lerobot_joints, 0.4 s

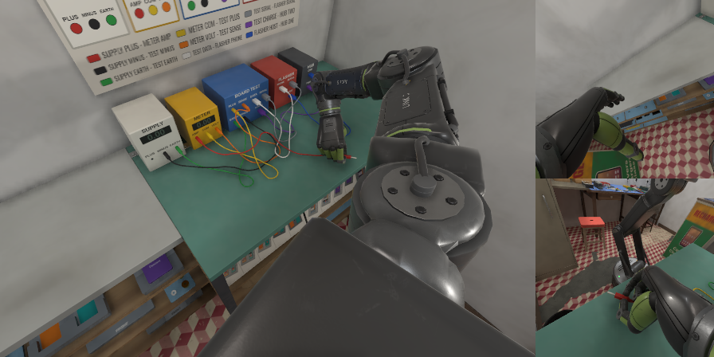R joints 79 76 -117 54 -62 102 47, 221 -599 22, -39 -18 -90, -40 92 -1, 0, tips 18 35 106, 19 55 108, 6 44 68, -10 40 61, -21 40 55. L joints 113 96 -88 141 82 -81 46, 332 325 259, 0 0 -100, -100 0 0, 96, tips 15 12 123, 21 -106 124, 4 -106 125, -13 -107 122, -28 -104 102. Torso joints 458. Base. Head -50 51. Camera 70 -60 571, 40 -48 -78, -77 -64 0
{"right_j1.pos": 78.9, "right_j2.pos": 75.6, "right_j3.pos": -116.5, "right_j4.pos": 54.2, "right_j5.pos": -61.6, "right_j6.pos": 101.8, "right_j7.pos": 47.1, "right_grip.pos": 0, "right_thumb_x.pos": 18.0, "right_thumb_y.pos": 35.5, "right_thumb_z.pos": 106.0, "right_index_x.pos": 18.6, "right_index_y.pos": 55.2, "right_index_z.pos": 107.9, "right_middle_x.pos": 6.3, "right_middle_y.pos": 43.6, "right_middle_z.pos": 67.9, "right_ring_x.pos": -9.9, "right_ring_y.pos": 40.2, "right_ring_z.pos": 60.6, "right_little_x.pos": -21.1, "right_little_y.pos": 39.8, "right_little_z.pos": 54.8, "left_j1.pos": 112.5, "left_j2.pos": 95.9, "left_j3.pos": -87.5, "left_j4.pos": 141.4, "left_j5.pos": 81.8, "left_j6.pos": -81.4, "left_j7.pos": 46.2, "left_grip.pos": 100, "left_thumb_x.pos": 15.0, "left_thumb_y.pos": 12.0, "left_thumb_z.pos": 123.1, "left_index_x.pos": 21.1, "left_index_y.pos": -105.7, "left_index_z.pos": 124.2, "left_middle_x.pos": 4.0, "left_middle_y.pos": -106.2, "left_middle_z.pos": 125.3, "left_ring_x.pos": -12.5, "left_ring_y.pos": -106.9, "left_ring_z.pos": 121.5, "left_little_x.pos": -28.1, "left_little_y.pos": -104.4, "left_little_z.pos": 102.2, "t1.pos": 458.2, "forward.pos": 0.0, "left.pos": 0.0, "turn_left.pos": 0.0, "pan.pos": -50.3, "tilt.pos": 51.4}

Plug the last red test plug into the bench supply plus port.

{"right_j1.pos": 91.6, "right_j2.pos": 82.4, "right_j3.pos": -111.0, "right_j4.pos": 80.1, "right_j5.pos": -77.4, "right_j6.pos": 105.8, "right_j7.pos": 50.1, "right_grip.pos": 0, "right_thumb_x.pos": 19.1, "right_thumb_y.pos": 49.5, "right_thumb_z.pos": 97.0, "right_index_x.pos": 21.6, "right_index_y.pos": 42.2, "right_index_z.pos": 98.8, "right_middle_x.pos": 6.4, "right_middle_y.pos": 43.6, "right_middle_z.pos": 63.5, "right_ring_x.pos": -9.9, "right_ring_y.pos": 41.2, "right_ring_z.pos": 57.6, "right_little_x.pos": -21.2, "right_little_y.pos": 41.0, "right_little_z.pos": 51.8, "left_j1.pos": 112.5, "left_j2.pos": 95.9, "left_j3.pos": -87.5, "left_j4.pos": 141.4, "left_j5.pos": 81.7, "left_j6.pos": -81.4, "left_j7.pos": 46.2, "left_grip.pos": 100, "left_thumb_x.pos": 15.0, "left_thumb_y.pos": 12.0, "left_thumb_z.pos": 123.1, "left_index_x.pos": 21.1, "left_index_y.pos": -105.7, "left_index_z.pos": 124.2, "left_middle_x.pos": 4.0, "left_middle_y.pos": -106.2, "left_middle_z.pos": 125.3, "left_ring_x.pos": -12.5, "left_ring_y.pos": -106.9, "left_ring_z.pos": 121.5, "left_little_x.pos": -28.1, "left_little_y.pos": -104.4, "left_little_z.pos": 102.2, "t1.pos": 458.2, "forward.pos": 0.0, "left.pos": 0.0, "turn_left.pos": 0.0, "pan.pos": -50.3, "tilt.pos": 51.4}
